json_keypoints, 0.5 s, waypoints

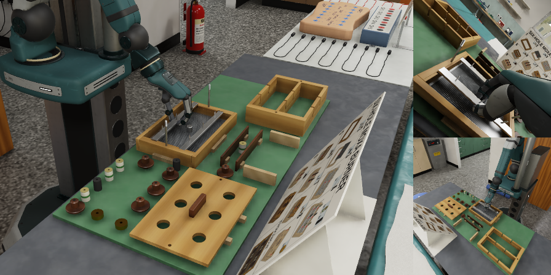R 38 444 54, 0 0 -100, -1 100 0, 11, tips 15 33 124, 24 60 125, 7 60 125. Base. Camera 960 985 664, -76 -37 -53, -46 89 3
{"arm": {"points": [38.4, 443.8, 173.9, 38.5, 428.2, 53.9, 38.1, 459.4, 53.9], "thumb": [15.0, 33.5, 123.8], "index": [23.9, 59.8, 124.9], "middle": [6.9, 59.6, 125.3]}, "base": [0.0, 0.0, 0.000]}

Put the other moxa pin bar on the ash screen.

{"arm": {"points": [38.4, 443.7, 170.4, 38.3, 433.6, 50.4, 38.0, 453.6, 50.4], "thumb": [15.5, 45.5, 119.8], "index": [23.1, 54.7, 123.5], "middle": [6.3, 52.9, 122.5]}, "base": [0.2, 0.0, 0.000]}
